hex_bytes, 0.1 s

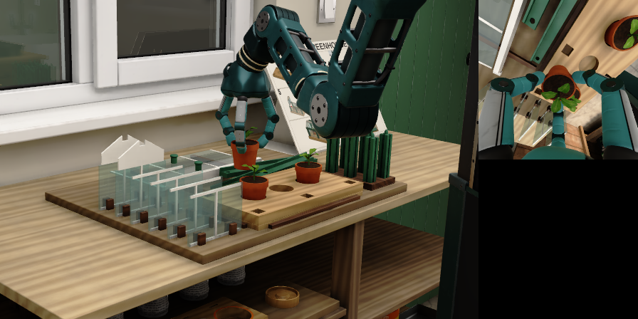R 21 345 1456, 1 100 1, 77 0 -64, 49, tips 0 -32 152, 29 16 152, -29 17 152. Base. Camera 1380, 1 25 97, 100 -3 0

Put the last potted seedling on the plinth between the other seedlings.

8818BF8358097FF835C3A800800800800800800800800800800800800
